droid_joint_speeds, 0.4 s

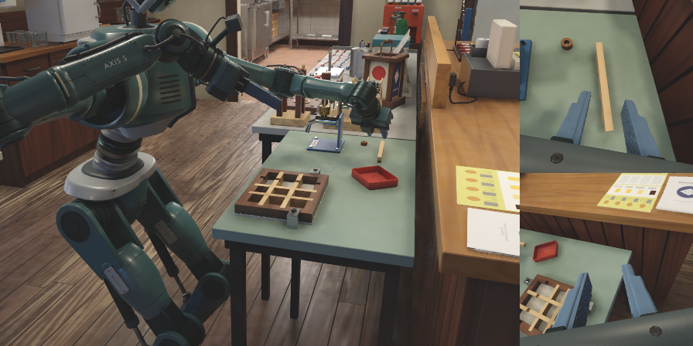R joints 146 87 -119 138 87 -53 -152, 417 -234 328, 74 42 -52, 50 -87 1, 36. L joints 66 36 -66 76 -156 107 100, 588 382 94, 19 69 -70, 96 -28 -1, 36. Torso joints 350. Base. Camera 654 -1129 552, -26 89 -37, 96 28 0

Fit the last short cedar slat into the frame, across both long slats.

[0.00, 0.00, 0.00, 0.00, -0.01, 0.00, 0.00, 0.67, 0.23, -0.19, -0.27, -0.79, 0.25, -0.14, 0.25, 0.67, 0.002, 0.000, 0.000, 0.000]
